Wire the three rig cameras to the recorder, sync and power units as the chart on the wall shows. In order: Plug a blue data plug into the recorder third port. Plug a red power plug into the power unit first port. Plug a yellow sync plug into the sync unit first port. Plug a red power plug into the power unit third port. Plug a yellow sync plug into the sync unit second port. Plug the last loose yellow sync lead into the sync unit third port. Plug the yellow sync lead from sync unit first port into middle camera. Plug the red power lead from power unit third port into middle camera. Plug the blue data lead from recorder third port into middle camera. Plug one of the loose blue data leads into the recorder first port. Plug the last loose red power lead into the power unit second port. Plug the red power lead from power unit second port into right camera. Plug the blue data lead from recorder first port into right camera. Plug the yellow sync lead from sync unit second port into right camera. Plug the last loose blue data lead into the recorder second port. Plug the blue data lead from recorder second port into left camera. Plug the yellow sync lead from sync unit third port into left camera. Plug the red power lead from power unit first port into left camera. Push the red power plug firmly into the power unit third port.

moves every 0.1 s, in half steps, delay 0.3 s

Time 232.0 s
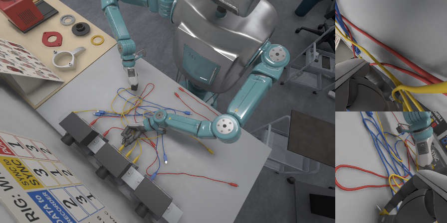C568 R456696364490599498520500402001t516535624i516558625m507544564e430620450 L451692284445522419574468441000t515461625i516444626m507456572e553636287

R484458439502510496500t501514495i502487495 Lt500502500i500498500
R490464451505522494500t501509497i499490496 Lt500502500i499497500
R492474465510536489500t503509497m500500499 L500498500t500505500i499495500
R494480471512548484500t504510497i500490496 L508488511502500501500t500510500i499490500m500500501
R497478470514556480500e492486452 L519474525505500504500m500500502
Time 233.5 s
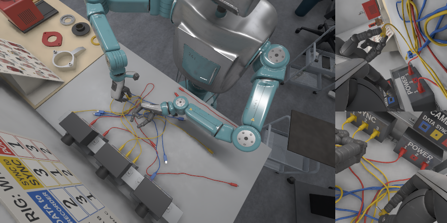C568 R452678338536592513433535435000t515536624i516557625m507545563e425610416 L466673307434537435574518435015t515474625i515432626m507456574e572641280

R508474477517560479500 L535460576540504528500e518560533
R511476481517560479500 L525466569535504525500e507558537
R514474484517560479500 L504480553523502517500e492542531
R517474488517560479500 L486492533511502510500e478524523
R520476494514556480500 L485498517
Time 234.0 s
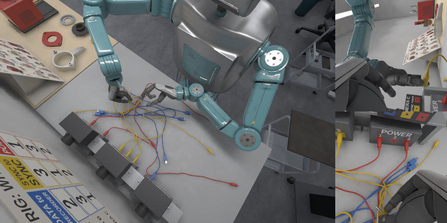C568 R454670331557582499419556486000t515536624i516557625m507545563e427607405 L478660329421540453561560449015t515474625i515432626m507456574e581656285

R521482501513550482500 L493502506502500501500
R523486508511540485500 L499500502
R522492515507528490500
R514498513504514495500
R506500507502504496500
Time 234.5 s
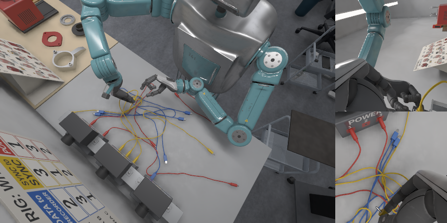C568 R459664328565572477436569534000t515536624i516557625m507545563e429605401 L476657337417538459555571456015t515474625i515432626m507456574e578662290

R502500501501500498500
hold
L498502499
L484514488504498495500
L466526477511496492500
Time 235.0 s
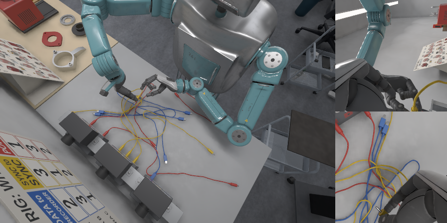C568 R463663330565570471445571544000t515536624i516557625m507545563e428606403 L477657337417538459555571456015t515474625i515432626m507456574e578662290

L460528477
L467522482504500497500
Rt501511497 L476514486
L482508491
L491504496
